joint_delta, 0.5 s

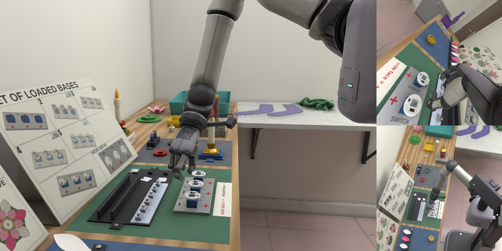R joints 125 22 5 115 -103 25 13, 414 -96 66, 6 5 -100, 26 96 6, 22, tips 14 16 91, 14 64 91, 5 37 63, -8 34 55. Torso joints 811. Base. Camera 304 532 353, 16 -96 -25, -99 -16 -1

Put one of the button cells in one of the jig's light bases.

R469642510506952508269489t500502500i501488500m500500499r500500500 T501 B500500500
